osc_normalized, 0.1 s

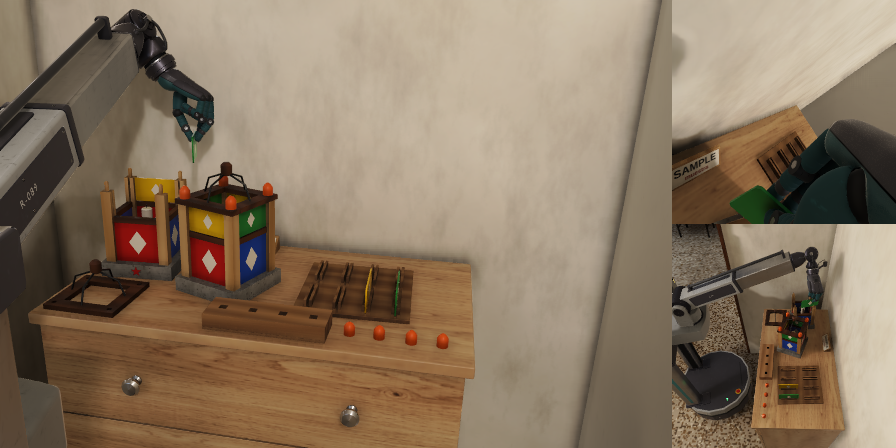R 770 -187 1233, -12 -1 -99, 13 -99 -1, 0, tips 15 40 122, 24 54 121, 5 53 122, -8 29 63, -17 31 56. Base. Camera -541 -407 1492, 94 -6 -33, -5 -100 3

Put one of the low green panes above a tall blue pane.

[-0.017, 0.070, -0.033, -0.004, 0.015, -0.103, 1.00, 0.000, 0.000, 0.000, 0.000, 0.000, 0.000, 0.000, 0.000, 0.000, 0.000, 0.000, 0.000, 0.000, 0.000, 0.000, 0.000, 0.000, 0.000]
